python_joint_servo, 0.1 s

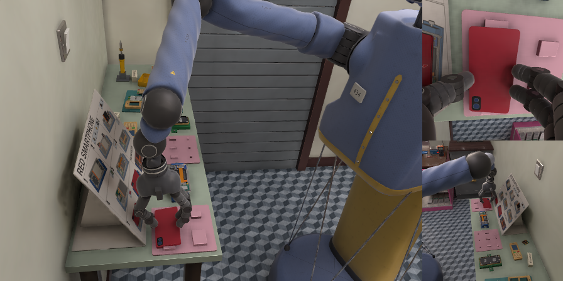R joints 107 13 -116 87 -69 26 -3, 794 22 44, -14 3 -99, -96 23 14, 48, tips 0 -36 176, 15 35 178, -15 34 178. Torso joints 586. Camera 998 709 800, -35 -75 -56, -92 38 7
arm.servo_j([1.867, 0.230, -2.033, 1.518, -1.206, 0.446, -0.059])
arm.gripper.move(0.048)
arm.move_thumb(0.000, -0.036, 0.176)
arm.move_index(0.015, 0.035, 0.178)
arm.move_middle(-0.015, 0.034, 0.178)
torso.move(0.586)

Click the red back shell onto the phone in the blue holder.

arm.servo_j([1.863, 0.222, -2.036, 1.511, -1.210, 0.451, -0.061])
arm.move_index(0.015, 0.034, 0.178)
arm.move_middle(-0.015, 0.035, 0.179)
